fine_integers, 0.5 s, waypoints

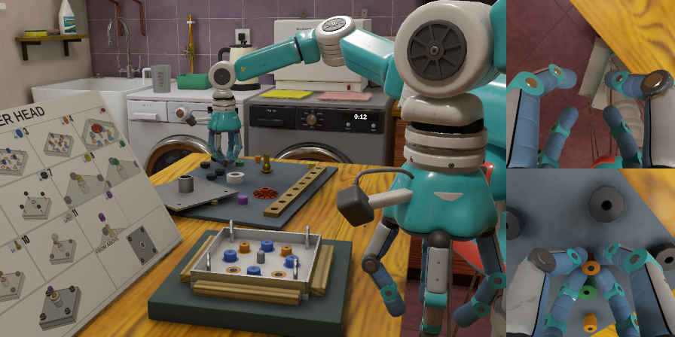R 399 -662 32, 1 1 -100, -58 -81 -1, 14, tips 0 -13 123, 14 0 124, 0 15 123, -14 0 123. L 379 302 146, 1 0 -100, 88 -47 1, 38, tips 0 25 123, 25 0 123, 0 -26 123, -25 0 123. Base. Camera 606 666 383, -20 -94 -27, -98 21 -1
39878,-66220,3239,-29826,9611,-66,1421,0,-1311,12325,1383,0,12363,0,1450,12332,-1391,0,12342,37878,30152,14582,26888,16176,71,3770,0,2521,12277,2528,0,12331,0,-2589,12335,-2525,0,12332,0,0,0

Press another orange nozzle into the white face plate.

39858,-66147,4755,-29822,9610,-74,0,0,949,10733,-1812,0,9863,0,-1728,9928,1778,0,9841,37872,30158,14581,26888,16177,71,3802,0,2531,12276,2618,0,12313,0,-2615,12315,-2616,0,12314,0,0,-1
